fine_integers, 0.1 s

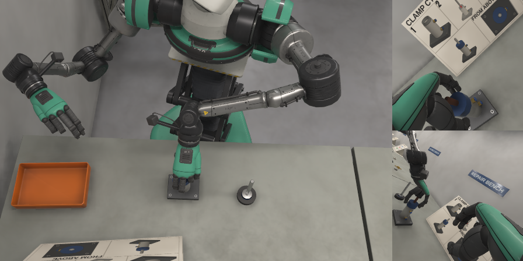R 529 -231 241, 28 50 -82, 39 72 58, 34, tips 15 23 124, 23 71 125, 7 72 125, -10 40 66, -22 39 60. L 515 68 110, -2 -1 -100, -98 -20 2, 56, tips 15 -11 124, 24 -82 125, 7 -82 125, -10 -40 63, -22 -40 58. Base. Camera 881 222 1163, -44 -13 -89, -31 95 1
52850,-23073,24143,7016,27638,8727,3385,1512,2264,12416,2334,7142,12522,657,7157,12500,-997,4005,6612,-2152,3922,5960,51486,6819,11003,24172,-19729,-144,5602,1455,-1091,12431,2369,-8174,12530,658,-8210,12542,-961,-4031,6331,-2186,-3980,5758,0,0,0

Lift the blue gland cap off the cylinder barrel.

52842,-23057,24144,7018,27635,8709,3372,1515,2301,12428,2341,7080,12526,654,7074,12516,-1013,4050,6578,-2121,3922,5945,51428,6848,11065,18993,-24731,74,5563,1459,-1146,12431,2369,-8143,12530,664,-8174,12540,-961,-4031,6531,-2175,-4013,5831,8,-9,-1
